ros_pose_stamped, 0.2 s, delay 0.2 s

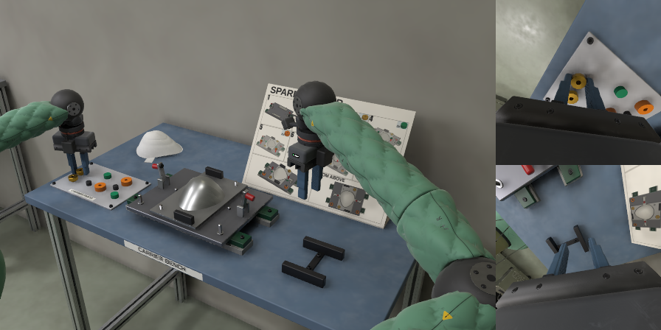R 856 -39 154, 0 0 -100, 99 -14 0, 39. L 762 680 22, 0 0 -100, 44 -90 0, 27. Base. Camera 12 -466 726, 72 51 -48, 57 -82 -1
right_pose: {position: {x: 0.8560, y: -0.0386, z: 0.1535}, orientation: {x: -0.755, y: -0.655, z: 0.002, w: 0.000}}
right_gripper: {position: 0.0388}
left_pose: {position: {x: 0.7618, y: 0.6801, z: 0.0219}, orientation: {x: -0.974, y: -0.226, z: 0.000, w: 0.000}}
left_gripper: {position: 0.0269}
base: {forward: 0.0000, left: 0.0000, turn_left: 0.000}

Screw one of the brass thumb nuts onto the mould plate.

right_pose: {position: {x: 0.8555, y: -0.0387, z: 0.1534}, orientation: {x: -0.681, y: -0.732, z: 0.003, w: 0.000}}
left_pose: {position: {x: 0.7684, y: 0.6584, z: 0.0706}, orientation: {x: -0.967, y: -0.254, z: -0.003, w: 0.001}}
left_gripper: {position: 0.0178}
